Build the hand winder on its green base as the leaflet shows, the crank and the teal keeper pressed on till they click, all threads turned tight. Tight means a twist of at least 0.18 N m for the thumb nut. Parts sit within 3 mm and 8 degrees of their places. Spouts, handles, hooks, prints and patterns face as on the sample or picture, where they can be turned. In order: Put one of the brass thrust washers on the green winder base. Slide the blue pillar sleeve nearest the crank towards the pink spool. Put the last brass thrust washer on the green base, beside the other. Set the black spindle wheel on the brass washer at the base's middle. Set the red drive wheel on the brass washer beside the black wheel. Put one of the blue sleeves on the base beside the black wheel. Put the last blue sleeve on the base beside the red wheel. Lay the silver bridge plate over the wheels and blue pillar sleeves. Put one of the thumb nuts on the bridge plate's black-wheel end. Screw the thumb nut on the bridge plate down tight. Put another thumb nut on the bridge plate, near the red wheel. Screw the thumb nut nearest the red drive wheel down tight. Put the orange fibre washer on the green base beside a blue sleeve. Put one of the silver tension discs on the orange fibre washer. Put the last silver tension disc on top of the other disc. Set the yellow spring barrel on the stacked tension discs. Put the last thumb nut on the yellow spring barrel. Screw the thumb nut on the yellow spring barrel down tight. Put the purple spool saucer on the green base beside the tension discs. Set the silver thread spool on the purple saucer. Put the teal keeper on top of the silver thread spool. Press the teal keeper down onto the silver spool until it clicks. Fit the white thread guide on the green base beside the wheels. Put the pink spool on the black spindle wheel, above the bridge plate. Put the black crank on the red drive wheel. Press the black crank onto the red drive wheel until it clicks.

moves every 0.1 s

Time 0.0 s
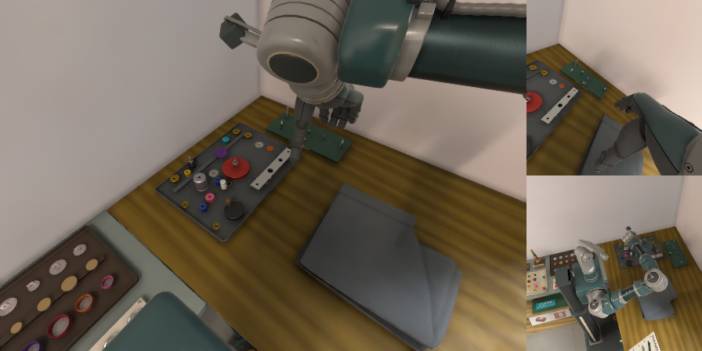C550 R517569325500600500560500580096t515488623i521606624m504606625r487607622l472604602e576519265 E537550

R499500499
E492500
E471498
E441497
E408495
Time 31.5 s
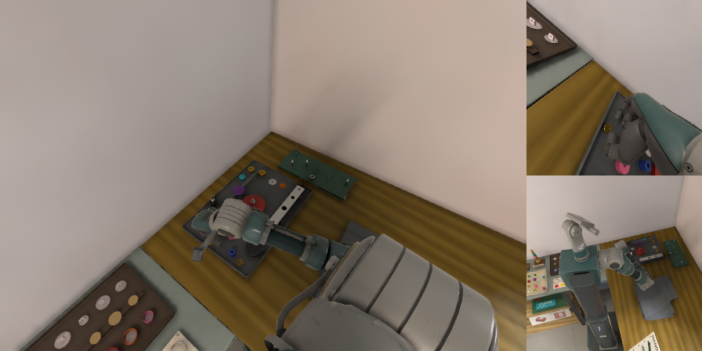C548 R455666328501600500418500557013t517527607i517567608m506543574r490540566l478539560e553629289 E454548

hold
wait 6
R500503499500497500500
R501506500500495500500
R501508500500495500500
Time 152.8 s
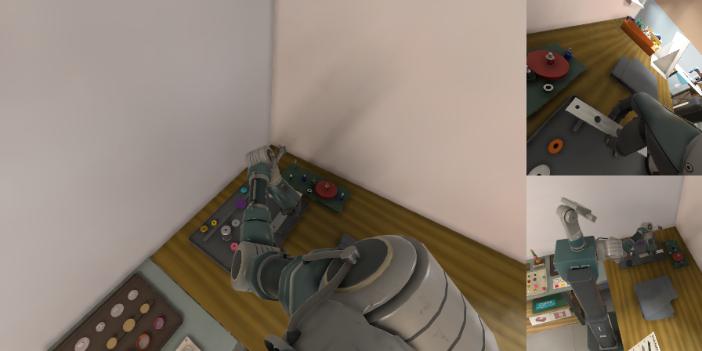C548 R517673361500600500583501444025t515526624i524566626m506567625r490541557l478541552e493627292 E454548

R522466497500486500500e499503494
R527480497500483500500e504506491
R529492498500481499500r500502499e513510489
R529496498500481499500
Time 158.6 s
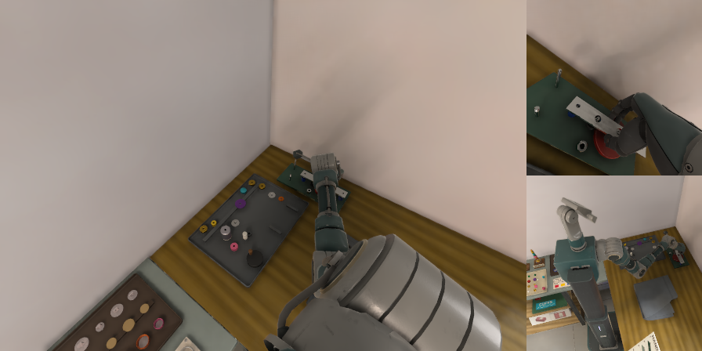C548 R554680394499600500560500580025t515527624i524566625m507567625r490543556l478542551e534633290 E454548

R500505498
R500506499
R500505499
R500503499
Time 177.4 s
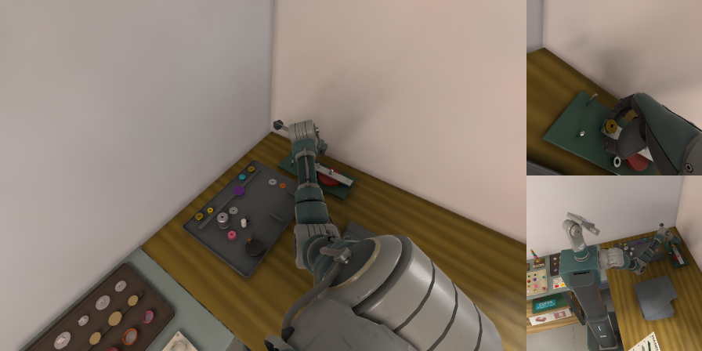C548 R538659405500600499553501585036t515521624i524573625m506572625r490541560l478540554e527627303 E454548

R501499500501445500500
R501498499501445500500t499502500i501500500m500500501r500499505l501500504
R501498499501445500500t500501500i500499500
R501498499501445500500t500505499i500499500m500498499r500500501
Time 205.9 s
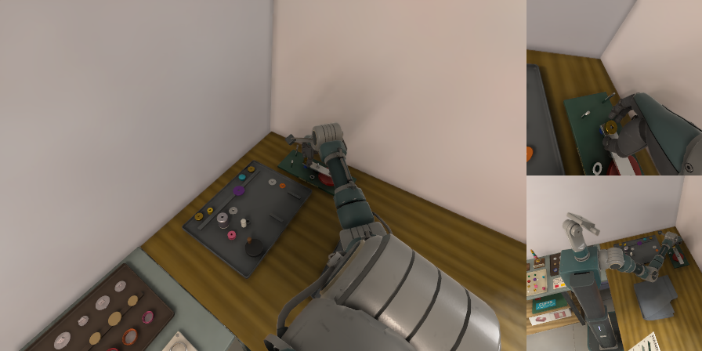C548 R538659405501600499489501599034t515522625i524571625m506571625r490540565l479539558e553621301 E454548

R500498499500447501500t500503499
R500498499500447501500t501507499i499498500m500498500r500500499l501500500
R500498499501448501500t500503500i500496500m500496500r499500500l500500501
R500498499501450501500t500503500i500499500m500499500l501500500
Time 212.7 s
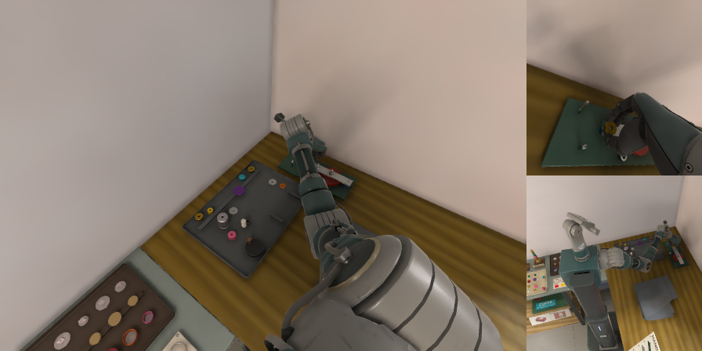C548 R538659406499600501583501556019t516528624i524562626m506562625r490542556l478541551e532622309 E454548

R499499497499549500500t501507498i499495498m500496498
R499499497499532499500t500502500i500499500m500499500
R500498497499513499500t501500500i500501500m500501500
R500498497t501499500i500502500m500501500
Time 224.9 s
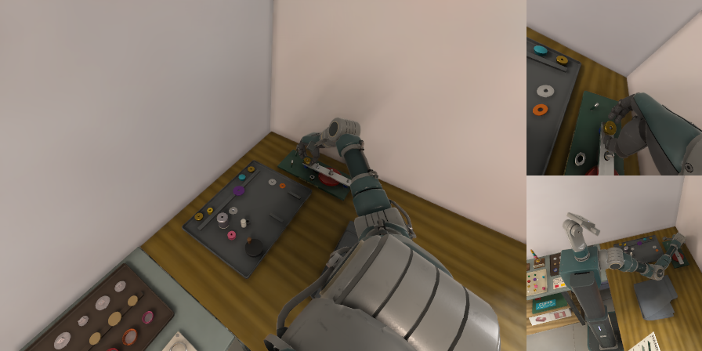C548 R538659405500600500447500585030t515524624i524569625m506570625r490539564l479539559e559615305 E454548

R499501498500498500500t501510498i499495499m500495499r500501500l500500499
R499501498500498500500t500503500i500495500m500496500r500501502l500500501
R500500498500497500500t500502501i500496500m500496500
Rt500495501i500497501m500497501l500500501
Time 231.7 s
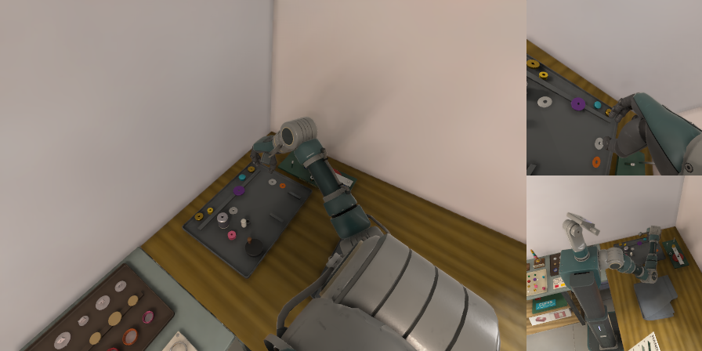C548 R496643380502600505424498565035t515522625i524572625m506572625r490540566l478539560e552624298 E454548

R482499487501481500500
R481499487501481500500
R481499487501481500500
R481499487500481500500
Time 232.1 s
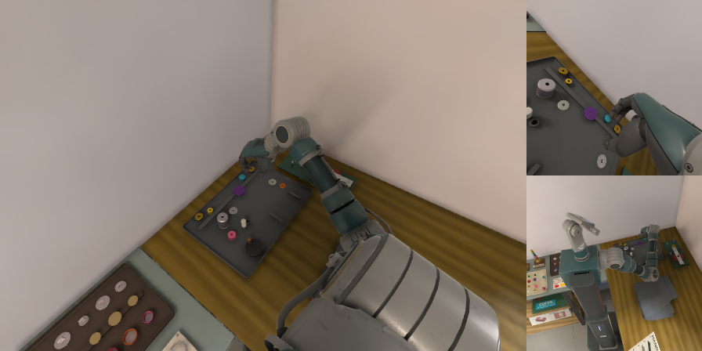C548 R488643376501600507409498541035t515522625i524572625m506572625r490540566l478539560e553622300 E454548

R482500487500481500500e494497508
R482499487501481500500
R481499487501481500500
R481499487501481500500
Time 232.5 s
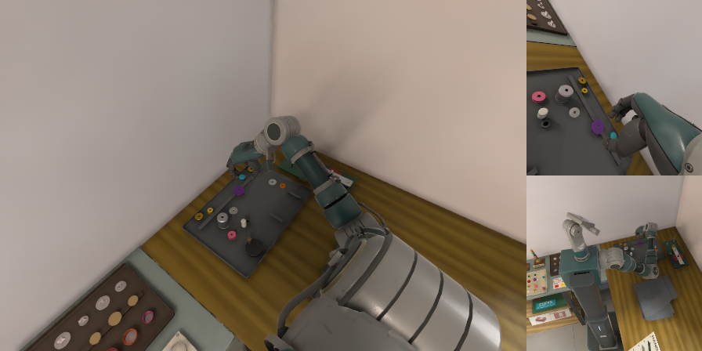C548 R480643371499600508401498514035t515522625i524572625m506572625r490540566l478539560e550621304 E454548

R482499487501481500500
R482499487501481500500
R482499487500481500500
R481500487500481500500
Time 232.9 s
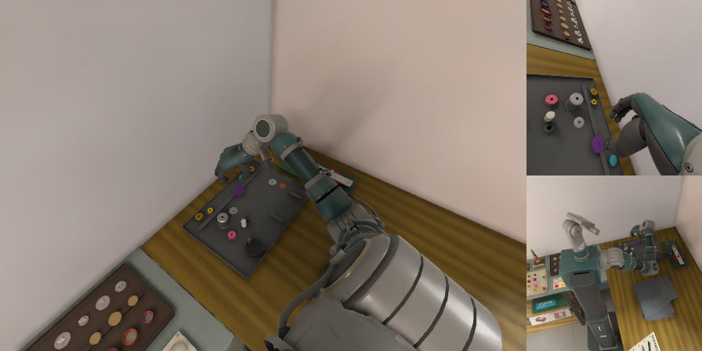C548 R473643366497600508401498490035t515522625i524572625m506572625r490540566l478539560e547619308 E454548

R481500487501480501500
R481499487501480501500
R481499487501481500500
R482500487500481500500
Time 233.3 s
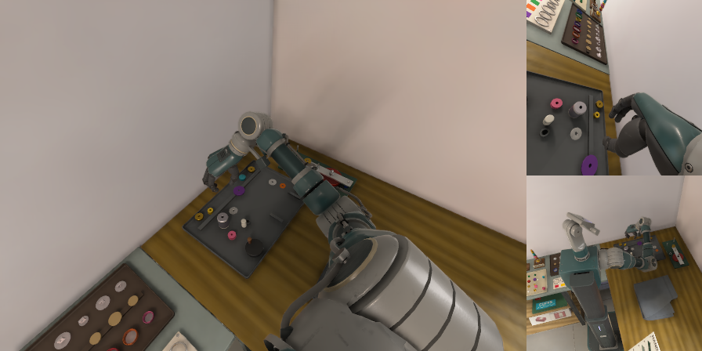C548 R464643361494600508409498459035t515522625i524572625m506572625r490540566l478539560e541617312 E454548

R482501487500481501500
R481501488500481501500
R481501487501481500500
R481502487501481500500
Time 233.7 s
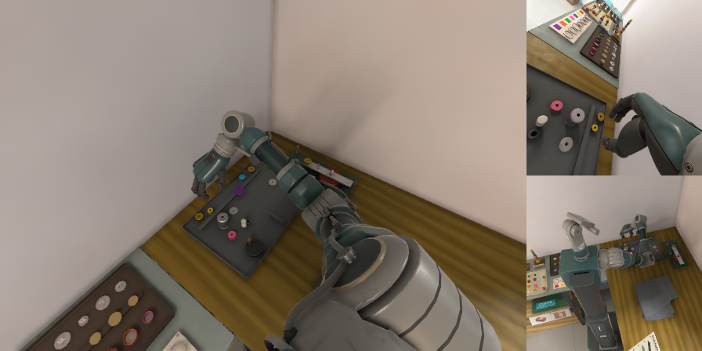C548 R456644356491599506424497435035t515522625i524572625m506572625r490540566l478539560e533615316 E454548

R482503487500481501500
R482504488500481501500
R482506488500481501500
R483508488501483501500
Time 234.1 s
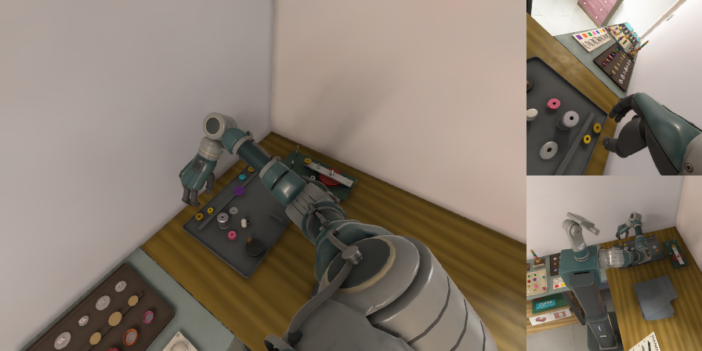C548 R449646351488599503445496417035t515522625i524572625m506572625r490540566l478539560e524613319 E454548

R485510489501485500500
R489511492500489500500
R492513494500492500500
R495518496500495500500
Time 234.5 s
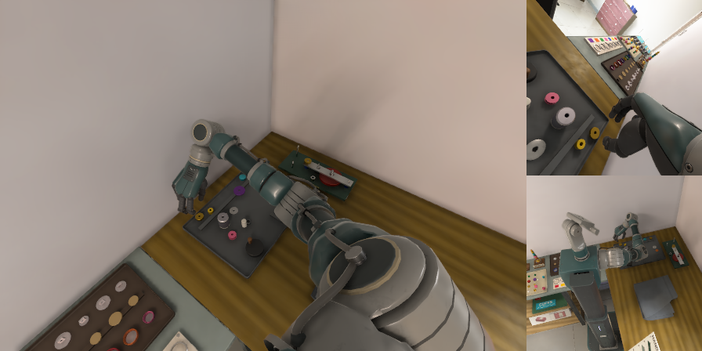C548 R445650349488599502457496410035t515522625i524572625m506572625r490540566l478539560e518613319 E454548

R498524497
R500525499
R500523499
R500516499
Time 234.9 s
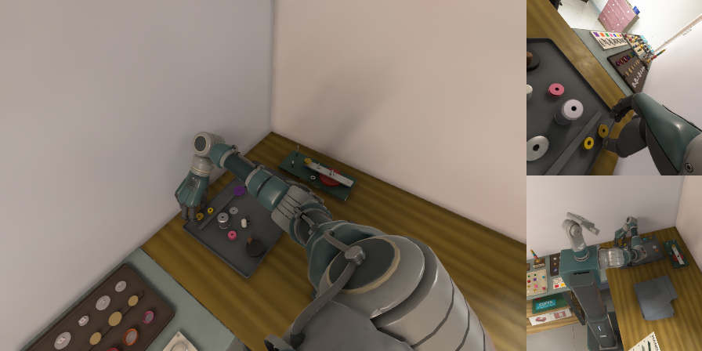C548 R444661348488599501459496409035t515522625i524572625m506572625r490540566l478539560e516614318 E454548

hold
hold
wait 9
R501500499
hold
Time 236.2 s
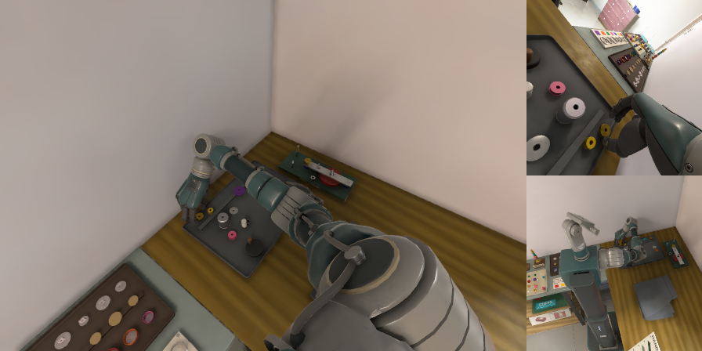C548 R444662348488599502459496409035t515522625i524572625m506572625r490540566l478539560e516614318 E454548

hold
hold
R501505499
R502510501
R501512500
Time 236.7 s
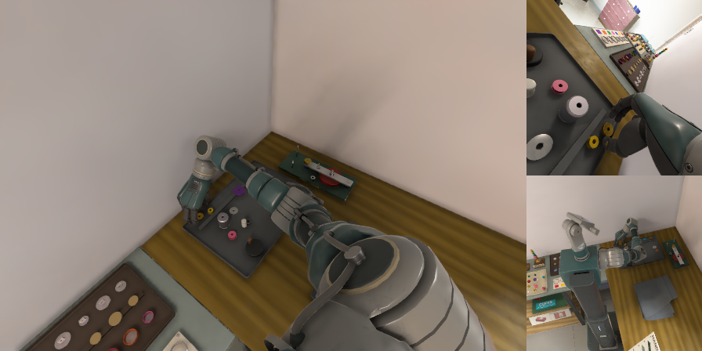C548 R445665349488599501459496409035t515522625i524572625m506572625r490540566l478539560e516615317 E454548

R500509500
R500507499
R500506499
hold
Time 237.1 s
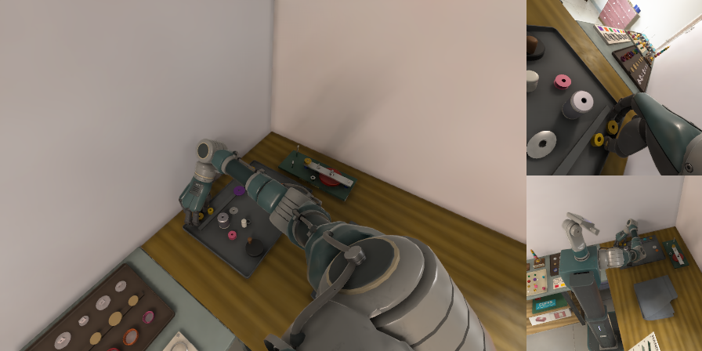C548 R444668349488599502459496409035t515522624i524572625m506572625r490540566l478539560e515615317 E454548

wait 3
Rt499499500
hold
hold
R500501498
R500500498t499502500i500498500m500498500
Rt500504500i500496500m500495500
R500500498500500501500
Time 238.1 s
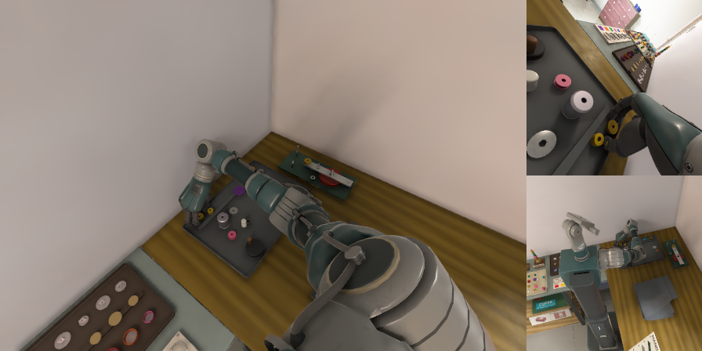C548 R444668349488599502459497409033t515523624i524570625m506570625r490540566l478539560e515615317 E454548

Rt500505500i500496500m500495500
Ri500496500m500495500
Rt500505500i500496500m500495500
Rt500506500i500496500m500495500
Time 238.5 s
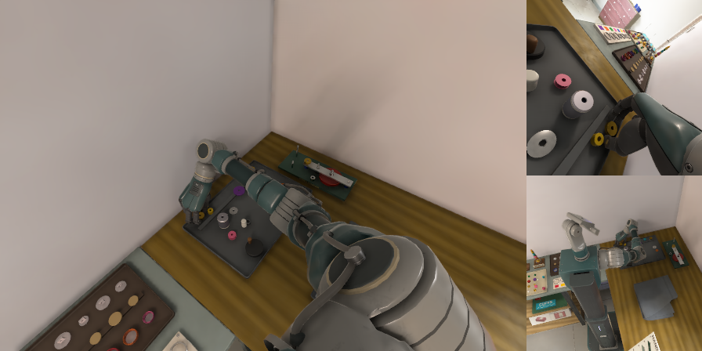C548 R444668349487599502459497409025t515524625i524565625m506564625r490540566l478539560e515615317 E454548

Rt500507499i500496500m500495500
Rt500508499i500496500m500499500
Rt500503499i500496500
Rt500504499i499500500m500498499
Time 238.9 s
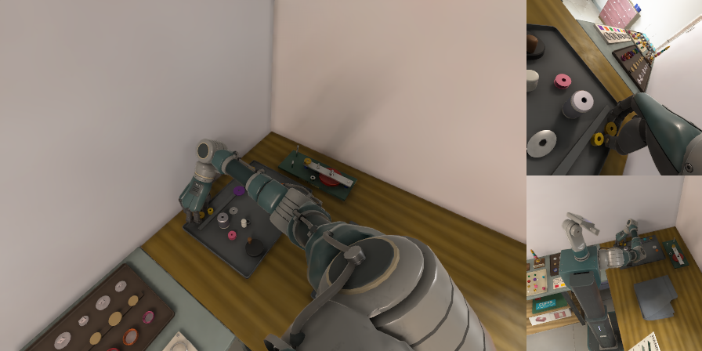C548 R444668349487599502459497409022t515526625i524562625m506563626r490540566l478539560e515615317 E454548

Rt500509498i499498499m500495498r500500499l501500499
Rt501514497i499497499m500493498r500500497l501500497
Rt501517496i499495498m500493497
Rr500500497
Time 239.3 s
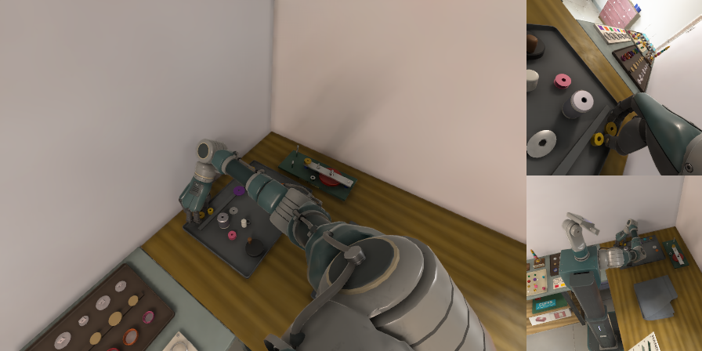C548 R444668349487599502459497409020t515527625i523561625m506561626r490540563l479539557e515615317 E454548

Ri499495498m499493497r500500497l500500498
Rl501500498
Rr500500497l501501498
Rr500500497l500501498
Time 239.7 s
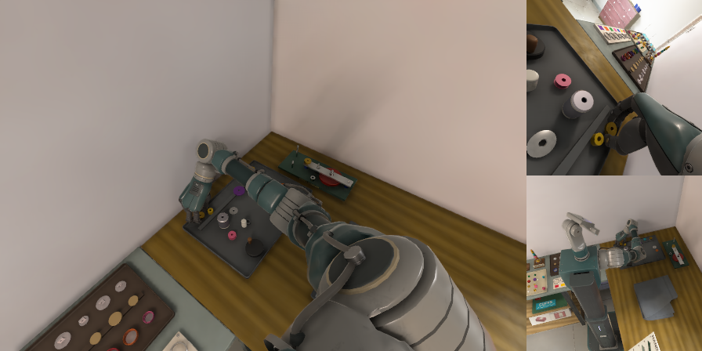C548 R444668349487599502459497409020t515527625i523561625m506561625r490540561l479539555e515615317 E454548

R500499498
R500493498r500501498l500500498
R501485498
R501472498t500515496r499501498l500501498
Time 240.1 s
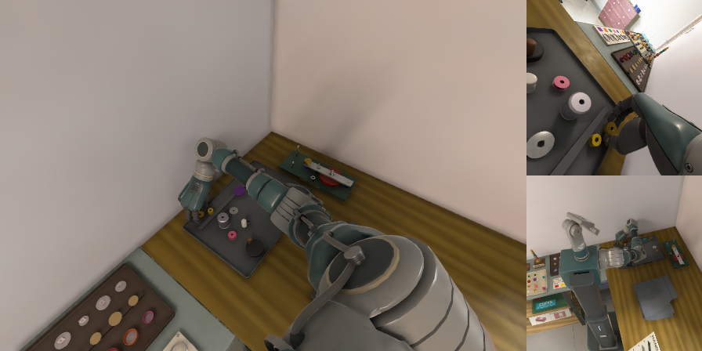C548 R445665349487599502459496409019t516527625i523562625m506561625r491540558l479540553e516615317 E454548

R502461498
R508453498500502500500
R519452497500505500500r500502499l500501499e526492509
R536466495500509500500e544496503
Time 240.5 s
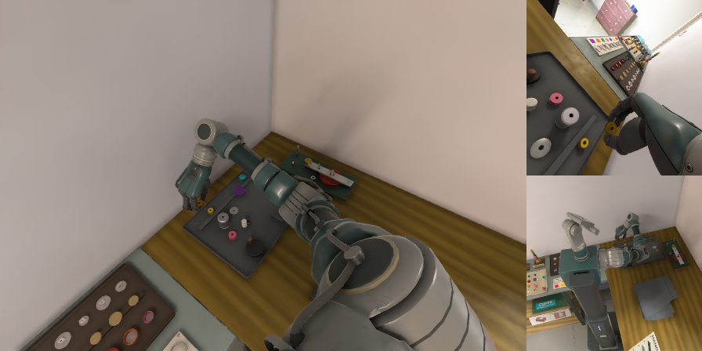C548 R447650349487599502457497410019t515527625i523562625m506561625r490541556l478541551e523612320 E454548

R550482493499512500500e556500494
R556494492499514500500e561502486
R557498493500515500500e560500481
R556500493500515500500
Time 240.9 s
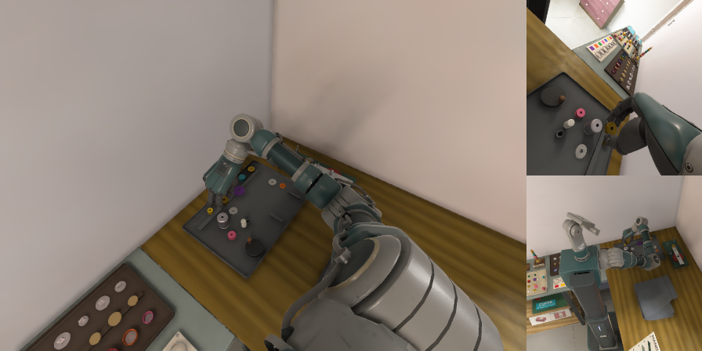C548 R467643347488599504441496419019t515527625i523562625m506561625r490543556l478542551e547612315 E454548

R556500493500515500500
R556500494499515499500
R556499497500514499500
R556500500500515500500
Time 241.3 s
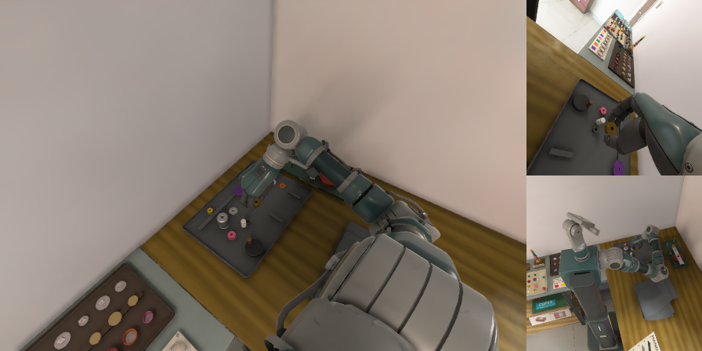C548 R494643345489599507423496436019t515527625i523562625m506561625r490543556l478542551e569610303 E454548

R556500504500515500500e530500466
R556500508499515500500
R555500513500515499500
R554500518500516499500
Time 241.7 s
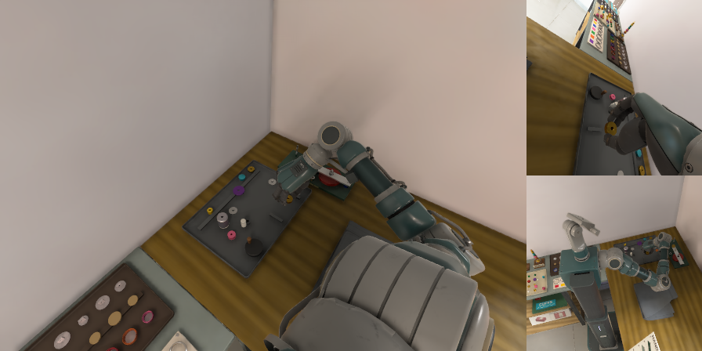C548 R514643348490599509412495452019t515527625i523562625m506561625r490543556l478542551e579609290 E454548

R552500522500516499500t499515496
R550500526500515500500
R548500529500515500500
R547500531500515499500
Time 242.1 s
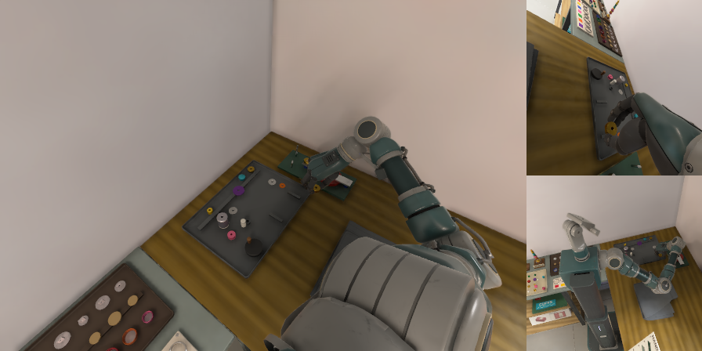C548 R539643360492599511403495476019t514528625i523562625m506562625r490543556l478542551e582608287 E454548

R547500531500515499500
R545500530500514499500
R543501528500514500500
R536503524501512500500
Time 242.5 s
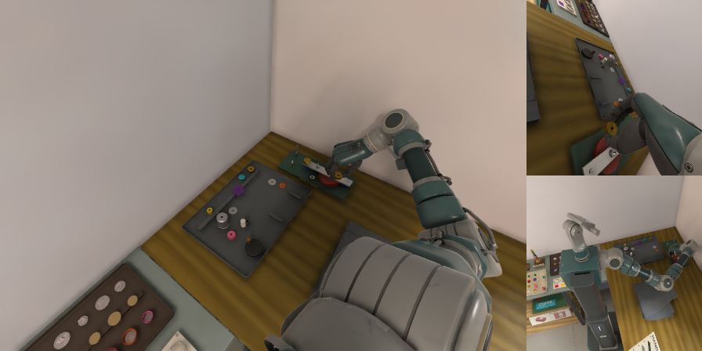C548 R559643372495599511400495497019t514528625i523562625m506562625r490543556l478542551e583604291 E454548

R530505520501510499500
R522506515500507499500
R516507511500505499500
R511511507501504499500
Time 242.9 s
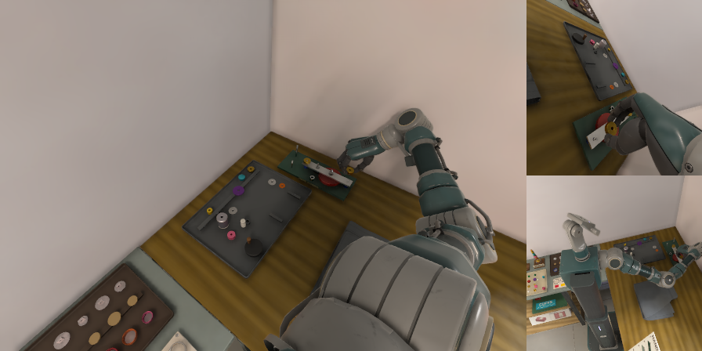C548 R568646379496599512400496507019t514528625i523562625m506562625r490543556l478542551e582601296 E454548

R507515504
R503518500500501500500
R500517499
R499511499
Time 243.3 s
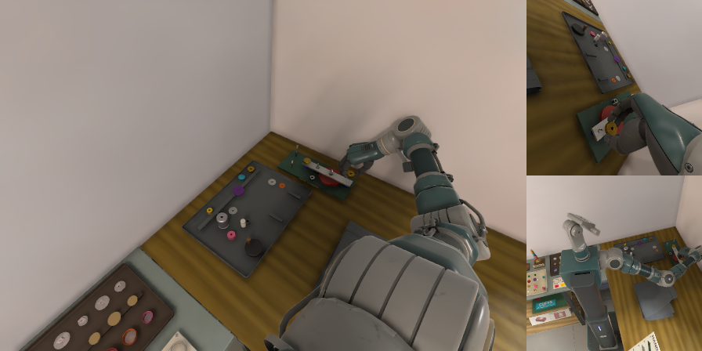C548 R571653381497599512401496510019t514528625i523562625m506562625r490543556l478542551e581602297 E454548

hold
hold
hold
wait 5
R499502497499500499500
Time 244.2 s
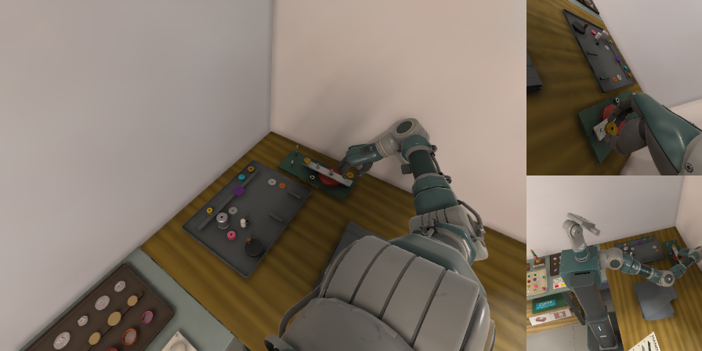C548 R571655381497599512401496510019t514528625i523562625m506562625r490543556l478542551e580602297 E454548

R499505496
R499504497499500499500
hold
hold
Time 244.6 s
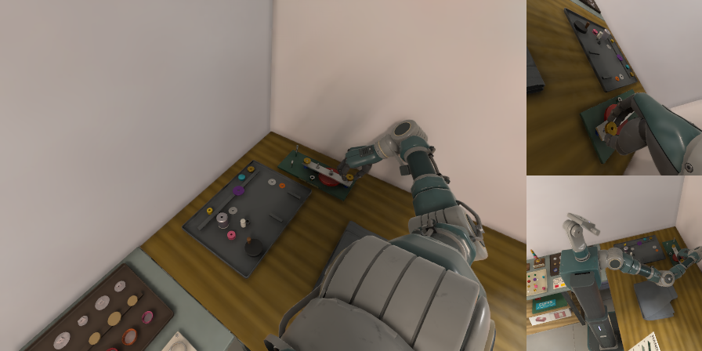C548 R571656380499599511401497510019t514528625i523562625m506562625r490543556l478542551e580602297 E454548

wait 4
R498500499t501514496
R498501500
R498502500
R499502499
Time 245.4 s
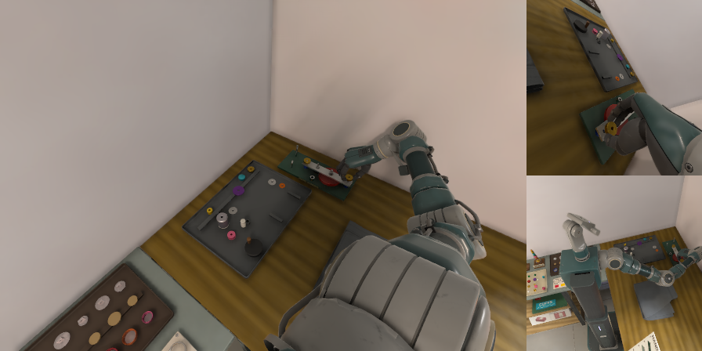C548 R571657380499599511401497510019t514528624i523562625m506562625r490543556l478542551e580603298 E454548

R499502499
R500502498
hold
hold
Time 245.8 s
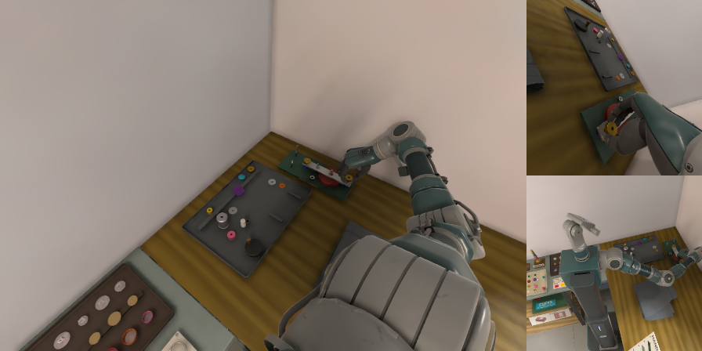C548 R571658380499599511401497510019t514528624i523562625m506562625r490543556l478542551e580603298 E454548

hold
hold
hold
hold
R498499499
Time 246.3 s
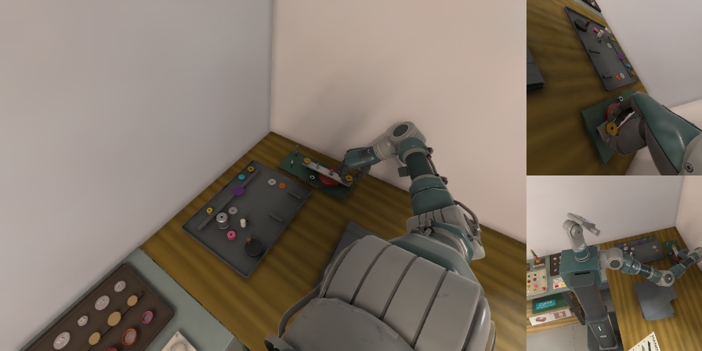C548 R571658380499599511401497510019t514528624i523562625m506562625r490543556l478542551e579603297 E454548

hold
hold
R499501499
R499503499500501500500
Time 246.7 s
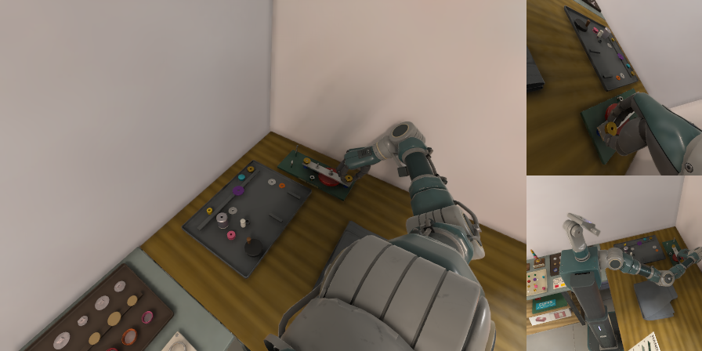C548 R571658380499599511401497510019t514527624i523562625m506562625r490543556l478542551e579603298 E454548

R499502498500502500500
R499500498500504500500
R499500499500509500500e503502493
R499500499500514500500
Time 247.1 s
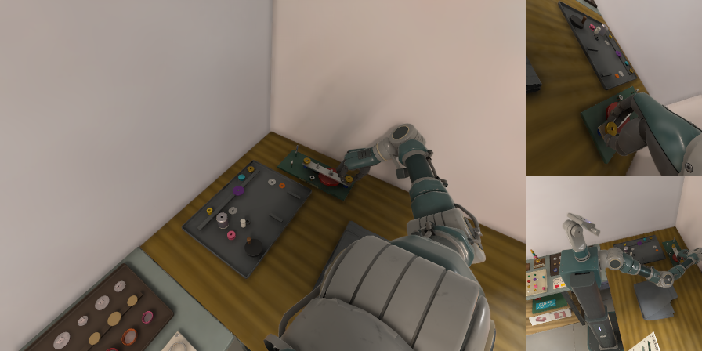C548 R571659380499599511401498515019t514527624i523561625m506561625r490543556l478542551e580604296 E454548

R499499499498517500500
R499500500496518501500
R499500501496517501500
R499499501496517501500
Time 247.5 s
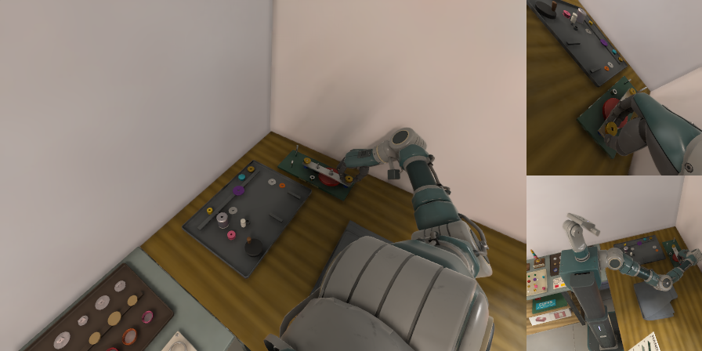C548 R571659380501600507408498538019t514527624i523561625m506561625r490543556l478542551e581606291 E454548

R499500501495517501500t502515496
R500500501495519502500
R500500500497530501500
R500500500499543501500
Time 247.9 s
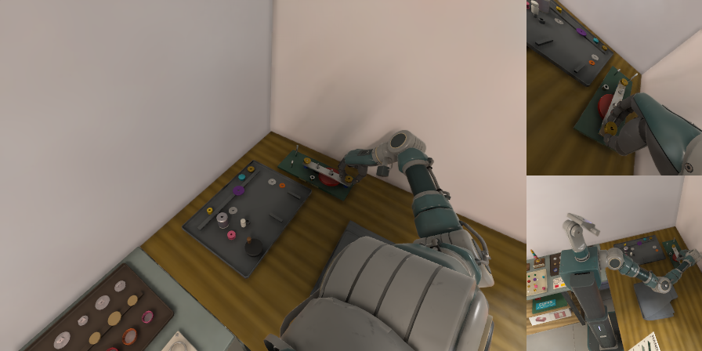C548 R571659381500600500426500568019t515527624i523561625m506561625r490543556l478542551e581609286 E454548

R500500499500550501500
R499500499500551501500e487522477
R499500499500551500500
R499500499500551500500
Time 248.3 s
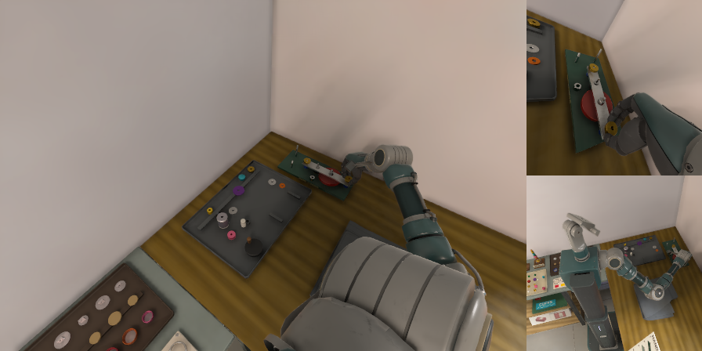C548 R571659381500600500489500599019t515528624i523562625m505562625r490543556l478542551e576618276 E454548

R499500499500551501500
R499501499500551501500
R499501499499552500500
R499501499499552500500
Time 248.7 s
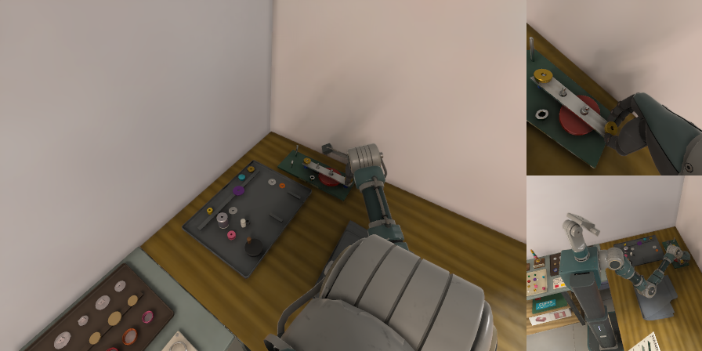C548 R571659381500600501559499581019t515528624i523562625m505562625r490543556l478542551e561628280 E454548

R499501499499551501500
R499500498499551501500
R498501498498552501500
R498501498498548501500
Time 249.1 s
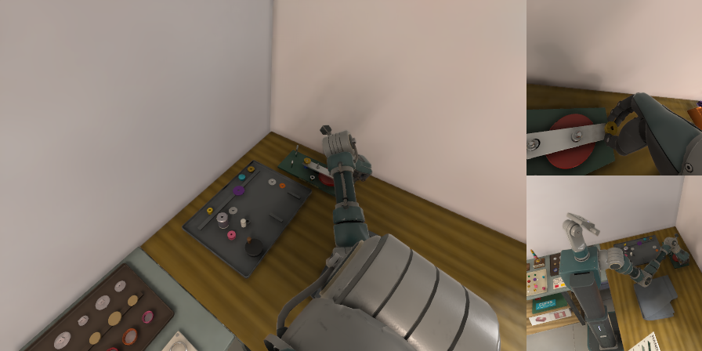C548 R571659381500600501598500521019t515528624i523562625m505562625r490543556l478542551e543629294 E454548

R498500498499531501500
R498500498
Ri499493499
hold
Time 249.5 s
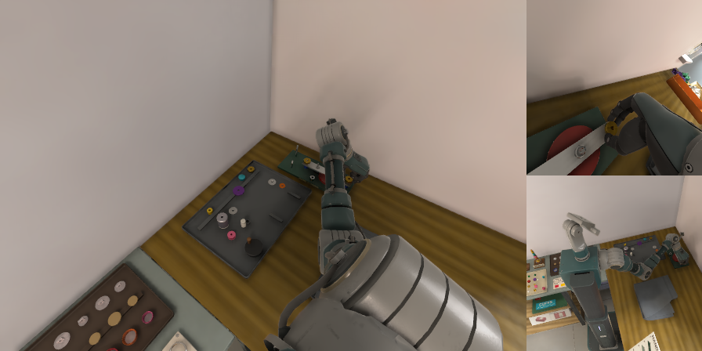C548 R571658381501600501600500493019t515528624i524562625m505562625r490543556l478542551e538627300 E454548

R498500499499500500500t501510498i499494499m500494499
R498499499499501501500t500503499i500498499m500498499
R497498499499502501500t500501500i500500499m500499500
R497499499499500501500t500499500i500501499m500500499
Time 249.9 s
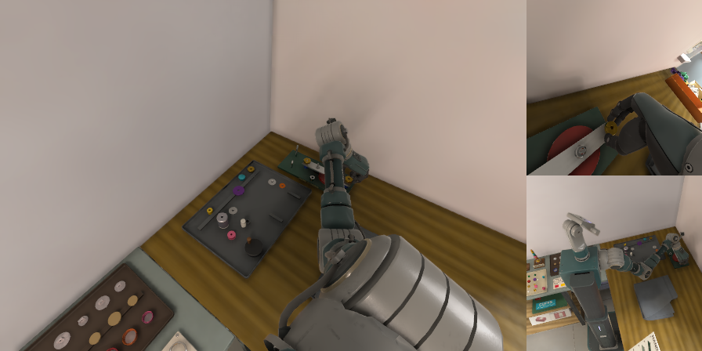C548 R571658381501600501600499492020t515528624i524563626m505563626r490543556l478542551e538626301 E454548

R498499499499494501500t500498500m500500499
R498500499500475501500t500497500i499501500m500501499
R498500499500455500500t500494500i499504500m500505500r500500501l500500501e531511466
R499500498500445500500i500507500m501506499r500500503l500498504
